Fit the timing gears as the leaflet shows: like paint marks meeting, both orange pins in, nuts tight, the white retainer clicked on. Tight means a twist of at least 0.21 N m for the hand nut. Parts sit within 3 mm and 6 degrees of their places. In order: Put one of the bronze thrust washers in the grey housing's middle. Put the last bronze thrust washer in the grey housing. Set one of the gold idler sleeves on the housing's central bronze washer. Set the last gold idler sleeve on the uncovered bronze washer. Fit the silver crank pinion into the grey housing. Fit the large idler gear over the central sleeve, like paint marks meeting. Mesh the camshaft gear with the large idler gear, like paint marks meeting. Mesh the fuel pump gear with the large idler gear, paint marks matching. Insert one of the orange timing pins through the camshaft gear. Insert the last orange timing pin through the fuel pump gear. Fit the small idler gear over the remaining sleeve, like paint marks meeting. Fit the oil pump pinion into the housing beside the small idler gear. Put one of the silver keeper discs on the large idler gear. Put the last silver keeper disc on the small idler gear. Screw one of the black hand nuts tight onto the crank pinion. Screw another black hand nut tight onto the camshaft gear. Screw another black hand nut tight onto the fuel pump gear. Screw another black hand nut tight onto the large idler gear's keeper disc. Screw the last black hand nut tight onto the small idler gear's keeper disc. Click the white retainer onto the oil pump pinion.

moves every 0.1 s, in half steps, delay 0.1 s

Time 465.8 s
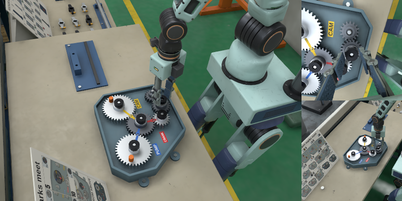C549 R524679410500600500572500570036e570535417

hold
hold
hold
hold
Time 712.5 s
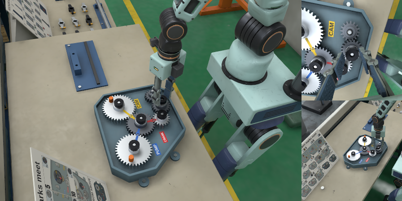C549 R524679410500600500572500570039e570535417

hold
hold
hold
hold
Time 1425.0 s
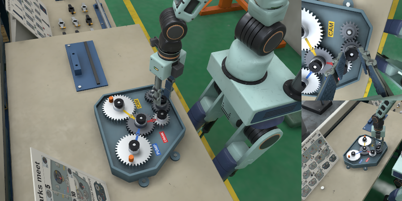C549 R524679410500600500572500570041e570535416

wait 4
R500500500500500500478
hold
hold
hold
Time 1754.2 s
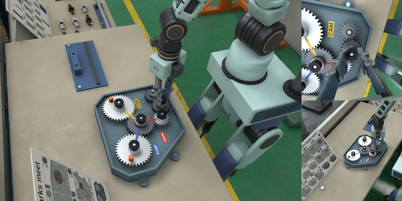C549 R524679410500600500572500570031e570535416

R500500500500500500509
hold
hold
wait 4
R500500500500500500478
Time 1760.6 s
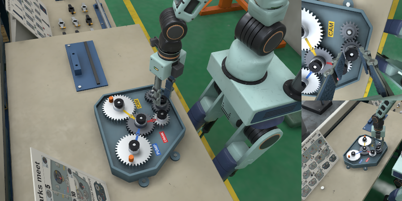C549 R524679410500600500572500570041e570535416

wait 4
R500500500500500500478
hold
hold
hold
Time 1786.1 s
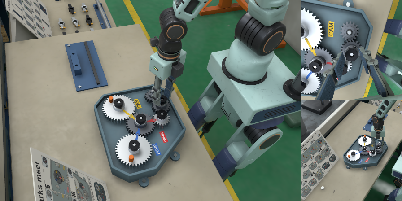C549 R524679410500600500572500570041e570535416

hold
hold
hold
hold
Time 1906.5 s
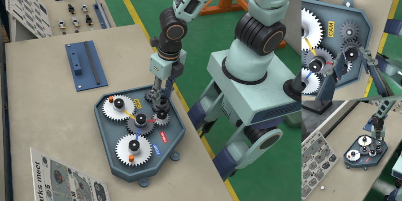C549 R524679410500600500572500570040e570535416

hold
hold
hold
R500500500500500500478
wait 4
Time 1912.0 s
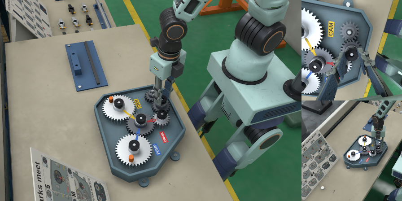C549 R524679410500600500572500570032e570535416

hold
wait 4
R500500500500500500478
hold
hold
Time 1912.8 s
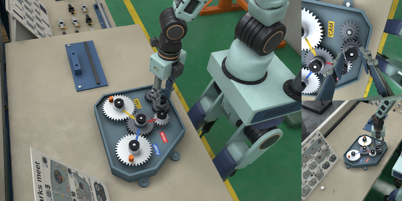C549 R524679410500600500572500570040e570535416

hold
hold
hold
hold
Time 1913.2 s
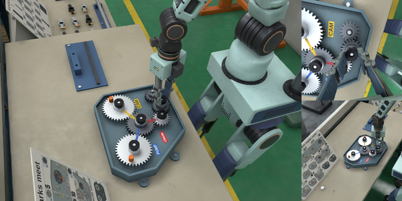C549 R524679410500600500572500570031e570535416

hold
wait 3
R500500500500500500515
R500500500500500500509
hold
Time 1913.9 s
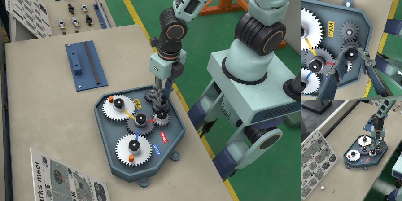C549 R524679410500600500572500570037e570535416

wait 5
R500500500500500500478
hold
hold
hold
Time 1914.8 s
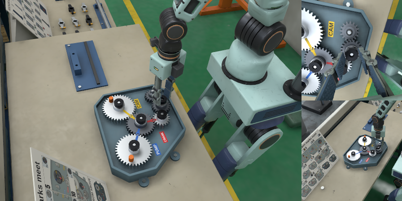C549 R524679410500600500572500570033e570535416

hold
hold
hold
hold
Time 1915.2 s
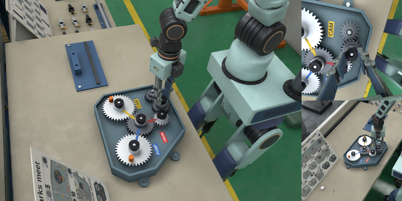C549 R524679410500600500572500570031e570535416

hold
hold
hold
R500500500500500500514
R500500500500500500509
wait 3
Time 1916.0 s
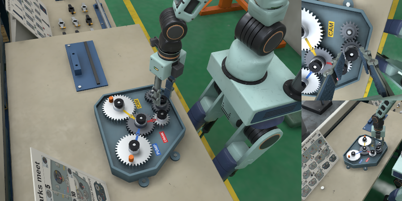C549 R524679410500600500572500570041e570535416

hold
hold
hold
R500500500500500500478
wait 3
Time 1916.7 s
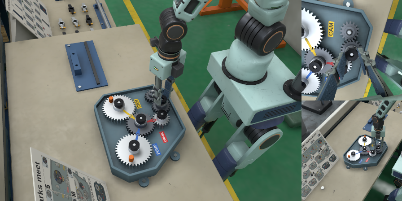C549 R524679410500600500572500570032e570535417

hold
hold
hold
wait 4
R500500500500500500514
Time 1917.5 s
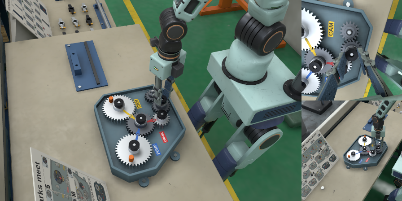C549 R524679410500600500572500570031e570535416

R500500500500500500509
hold
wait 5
R500500500500500500478
hold
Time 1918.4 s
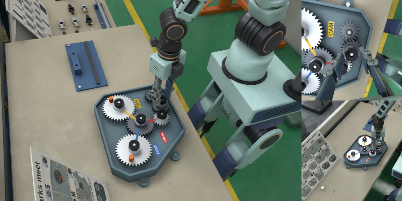C549 R524679410500600500572500570040e570535416

hold
hold
hold
hold
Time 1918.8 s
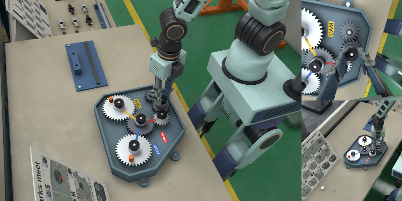C549 R524679410500600500572500570032e570535416

hold
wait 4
R500500500500500500514
R500500500500500500509
hold
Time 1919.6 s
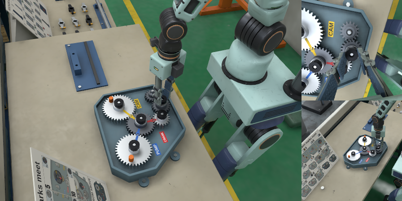C549 R524679410500600500572500570032e570535416

hold
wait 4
R500500500500500500478
hold
hold
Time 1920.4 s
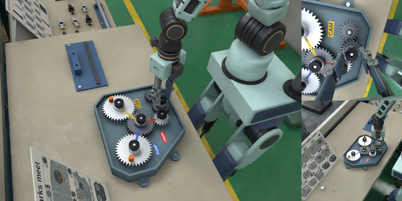C549 R524679410500600500572500570037e570535416

hold
hold
hold
hold
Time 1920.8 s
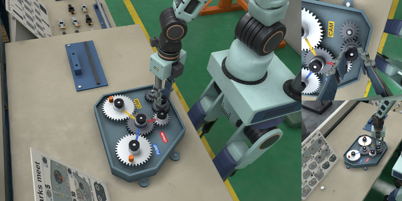C549 R524679410500600500572500570031e570535416

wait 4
R500500500500500500514
R500500500500500500509
hold
hold
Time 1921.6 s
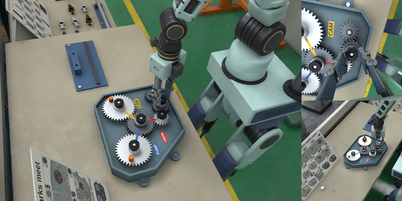C549 R524679410500600500572500570041e570535416

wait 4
R500500500500500500478
hold
hold
hold
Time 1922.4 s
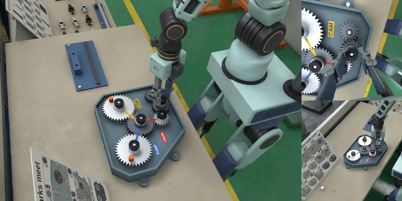C549 R524679410500600500572500570033e570535416

hold
hold
hold
hold
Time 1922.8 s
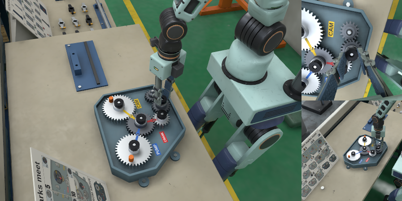C549 R524679410500600500572500570031e570535416

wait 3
R500500500500500500514
R500500500500500500509
hold
hold
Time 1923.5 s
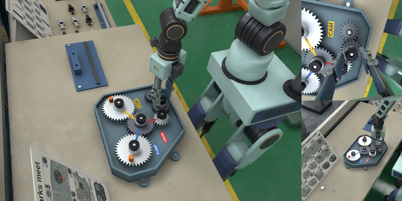C549 R524679410500600500572500570040e570535416

hold
hold
hold
hold
R500500500500500500478
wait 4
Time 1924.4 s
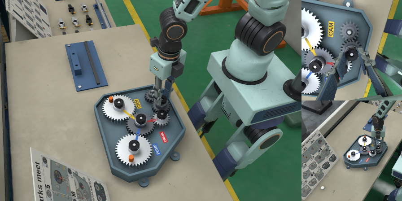C549 R524679410500600500572500570032e570535416

hold
hold
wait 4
R500500500500500500514
R500500500500500500509
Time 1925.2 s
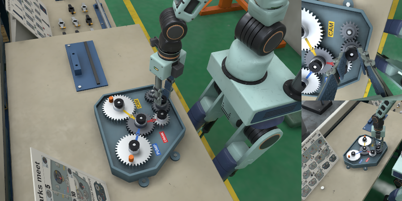C549 R524679410500600500572500570031e570535416

hold
hold
hold
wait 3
R500500500500500500478
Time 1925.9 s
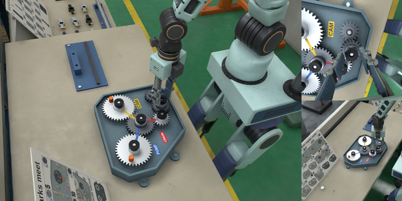C549 R524679410500600500572500570041e570535416

hold
hold
hold
hold
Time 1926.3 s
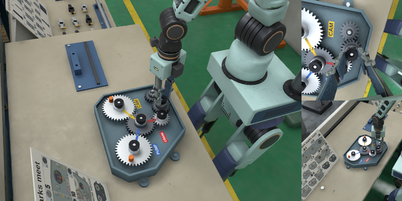C549 R524679410500600500572500570032e570535417

hold
hold
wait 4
R500500500500500500514
R500500500500500500509
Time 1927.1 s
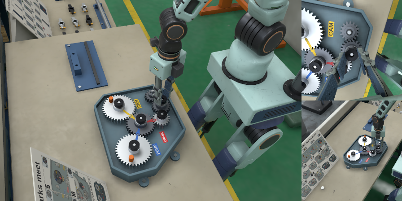C549 R524679410500600500572500570031e570535416

hold
hold
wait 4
R500500500500500500478
hold
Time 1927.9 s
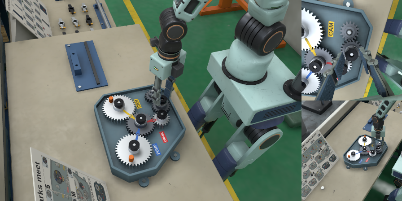C549 R524679410500600500572500570040e570535416

hold
hold
hold
hold
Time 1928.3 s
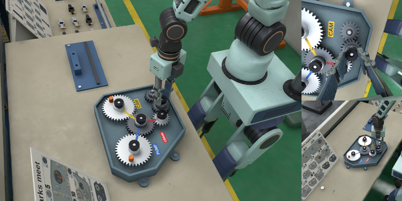C549 R524679410500600500572500570032e570535416

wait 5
R500500500500500500514
R500500500500500500509
hold
hold
